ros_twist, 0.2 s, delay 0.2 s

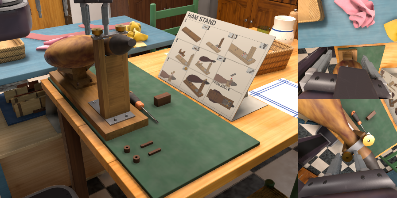R 287 -203 1084, 0 0 -100, 86 -51 0, 39. L 325 332 1017, 0 0 -100, 97 -24 0, 94. Base. Camera -22 -930 1310, 47 73 -50, 84 -55 -1

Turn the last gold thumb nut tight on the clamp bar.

right_twist: {linear: {x: 0.000, y: 0.000, z: 0.000}, angular: {x: 0.00, y: 0.01, z: 2.24}}
right_gripper: {position: 0.039}
left_twist: {linear: {x: 0.000, y: 0.000, z: 0.000}, angular: {x: 0.00, y: 0.00, z: 0.00}}
left_gripper: {position: 0.094}
cmd_vel: {linear: {x: 0.000, y: 0.000}, angular: {z: 0.00}}
